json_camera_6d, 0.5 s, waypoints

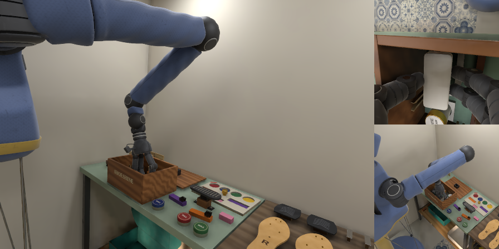R -177 240 864, 20 97 -13, -72 24 66, 36, tips 0 -29 176, 15 30 178, -15 30 178. Base. Camera 421, 7 -99 -11
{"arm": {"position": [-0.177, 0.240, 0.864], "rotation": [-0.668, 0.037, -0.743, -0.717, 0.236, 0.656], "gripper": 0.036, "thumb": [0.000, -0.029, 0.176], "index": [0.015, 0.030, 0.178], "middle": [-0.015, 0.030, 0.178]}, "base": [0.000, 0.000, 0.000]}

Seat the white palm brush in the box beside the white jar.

{"arm": {"position": [-0.177, 0.241, 0.864], "rotation": [-0.670, 0.039, -0.742, -0.716, 0.230, 0.659], "gripper": 0.021, "thumb": [0.000, -0.021, 0.174], "index": [0.015, 0.021, 0.176], "middle": [-0.015, 0.023, 0.177]}, "base": [0.000, 0.000, 0.001]}
